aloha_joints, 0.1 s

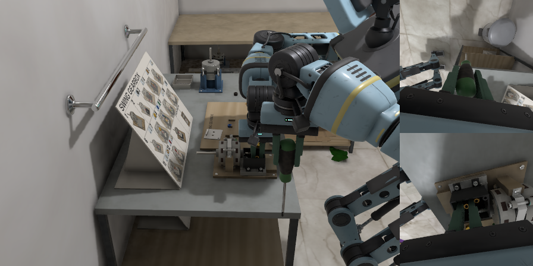R joints 129 -3 -97 83 -85 94 -1, 465 61 51, -1 -18 -98, 100 -6 0, 10. L joints 157 66 -97 111 111 -107 126, 441 349 236, -1 0 -100, 98 -19 -1, 32. Torso joints 290. Base. Camera 596 1053 721, 3 -86 -51, -100 -1 -3
[2.739, 1.147, -1.699, 1.930, 1.940, -1.861, 2.197, 0.29, 2.250, -0.052, -1.686, 1.451, -1.483, 1.641, -0.019, 0.10, 0.290, 0.000, 0.000, 0.000]

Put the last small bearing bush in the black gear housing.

[2.739, 1.147, -1.698, 1.930, 1.941, -1.862, 2.197, 0.00, 2.247, -0.051, -1.689, 1.450, -1.486, 1.638, -0.021, 0.00, 0.290, 0.000, 0.000, 0.000]
